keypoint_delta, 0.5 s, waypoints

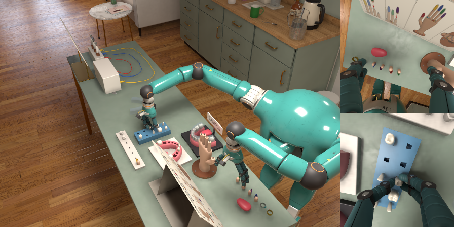R -157 1167 1324, 0 100 0, -71 0 70, 7, tips 0 -12 146, 12 11 146, -12 13 147. L 210 1049 887, 0 100 0, -70 0 71, 126, tips 0 75 145, 12 -74 147, -12 -74 147. Base. Camera 2039, -3 63 78, 100 4 0

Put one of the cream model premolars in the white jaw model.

R517439476496499506506499496t500505498i500498499m500495499 L500500500
